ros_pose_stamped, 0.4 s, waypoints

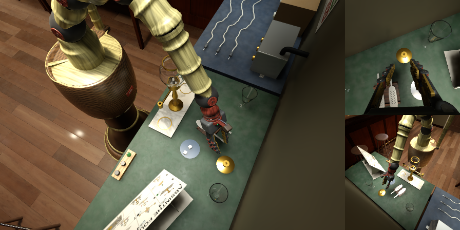R 729 -110 996, 38 -19 -91, -44 -90 0, 50. Base. Camera 701 -433 1862, -23 39 -89, 91 40 -6
pose: {position: {x: 0.7285, y: -0.1101, z: 0.9956}, orientation: {x: 0.951, y: -0.222, z: 0.211, w: 0.051}}
gripper: {position: 0.0497}
base: {forward: 0.0000, left: 0.0000, turn_left: 0.000}

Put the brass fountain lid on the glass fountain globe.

pose: {position: {x: 0.7793, y: -0.1444, z: 0.9446}, orientation: {x: 0.950, y: -0.222, z: 0.216, w: 0.051}}
